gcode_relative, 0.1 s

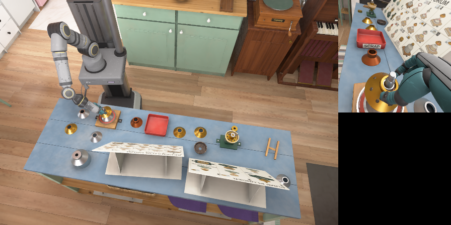R 439 119 116, -32 35 -88, 74 67 0, 20, tips 13 17 105, 12 62 105, 5 37 56. Base. Camera 1094 510 1203, -51 0 -86, 1 100 -1

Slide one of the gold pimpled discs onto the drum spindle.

G91 G1 X0.0 Y0.2 Z-10.4 A0.0 B0.0 C0.0 S5.0
